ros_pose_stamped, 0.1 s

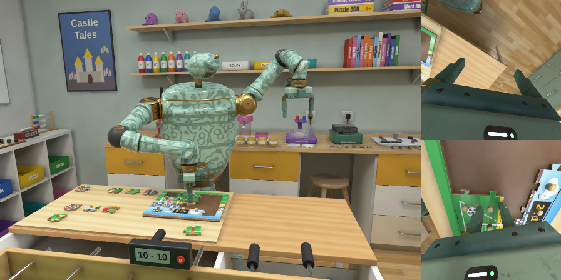R 432 -86 33, 0 1 -100, 100 -6 0, 34. L 354 415 359, 0 0 -100, 0 100 0, 110. Base. Camera 1690 -174 555, -97 14 -21, 15 99 -2
right_pose: {position: {x: 0.4317, y: -0.0861, z: 0.0331}, orientation: {x: -0.728, y: -0.686, z: -0.002, w: 0.002}}
right_gripper: {position: 0.0344}
left_pose: {position: {x: 0.3536, y: 0.4149, z: 0.3591}, orientation: {x: 0.000, y: -1.000, z: 0.000, w: 0.000}}
left_gripper: {position: 0.1100}
base: {forward: 0.0000, left: 0.0000, turn_left: 0.000}

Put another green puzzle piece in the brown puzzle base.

right_pose: {position: {x: 0.4315, y: -0.0864, z: 0.0347}, orientation: {x: -0.728, y: -0.685, z: -0.003, w: 0.002}}
left_pose: {position: {x: 0.3536, y: 0.4146, z: 0.3592}, orientation: {x: 0.000, y: -1.000, z: 0.000, w: 0.000}}
base: {forward: 0.0000, left: 0.0001, turn_left: 0.000}
